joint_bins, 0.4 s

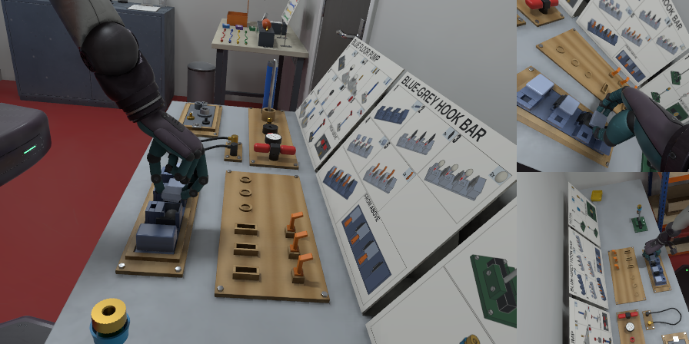R joints -50 17 -31 134 -120 -1 125, 402 114 76, -7 -12 -99, 96 25 -10, 27, tips 15 24 124, 24 66 125, 6 66 125, -10 43 56, -22 42 51. Torso joints 629. Camera 626 -427 424, -14 87 -47, 97 21 10

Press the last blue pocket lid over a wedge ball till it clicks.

134 128 135 129 129 131 129 32 128 128 128 128 128 128 128 129 129 128 128 128 128 128 128 128
